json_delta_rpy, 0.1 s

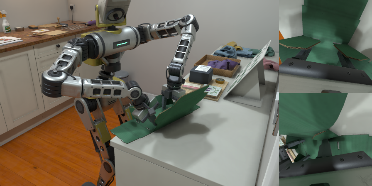R 440 -125 27, 22 47 -86, -9 -86 -50, 0. L 414 28 16, -1 -8 -100, 99 -16 1, 85. Base. Camera 976 -843 597, -60 68 -43, 75 66 1

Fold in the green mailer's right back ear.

{"right": {"position": {"x": 1.7, "y": -0.3, "z": -0.2}}, "left": {"grip": 0.78}}
